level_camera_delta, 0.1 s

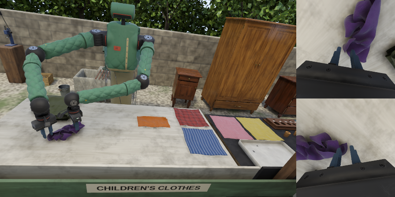R -522 706 688, 0 100 0, -54 0 -84, 27. L -392 704 778, 0 100 0, -64 0 77, 30. Base. Camera 1565, 6 48 87, 99 -12 0

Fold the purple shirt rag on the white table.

R500510500500508500500 L500510500 B500500500
